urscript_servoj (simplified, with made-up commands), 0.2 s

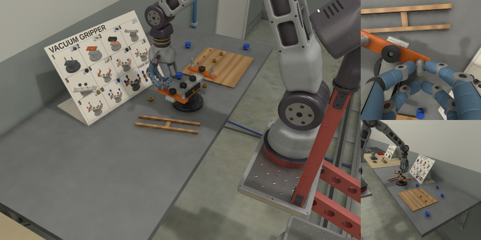R joints 0 18 113 0 49 -15, 775 -4 121, 0 0 -100, 97 26 0, 12, tips 19 -15 147, 18 13 147, -18 7 146, -18 -8 146. Torso joints 379. Base. Camera 270 809 750, 36 -67 -65, -88 -47 0
servoj([0.0080, 0.3219, 1.9649, -0.0016, 0.8576, -0.2695])
rq_move(231)
set_thumb([0.019, -0.015, 0.147])
set_index([0.018, 0.013, 0.147])
set_middle([-0.018, 0.007, 0.146])
set_ring([-0.018, -0.008, 0.146])
set_torso([0.379])
set_base([0.000, 0.000, 0.0000])

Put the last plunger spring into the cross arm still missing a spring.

servoj([0.0084, 0.3105, 1.9526, -0.0017, 0.8808, -0.2696])
rq_move(226)
set_thumb([0.019, -0.018, 0.147])
set_index([0.018, 0.016, 0.147])
set_middle([-0.018, 0.010, 0.146])
set_ring([-0.018, -0.010, 0.146])
set_base([0.000, 0.000, -0.0001])
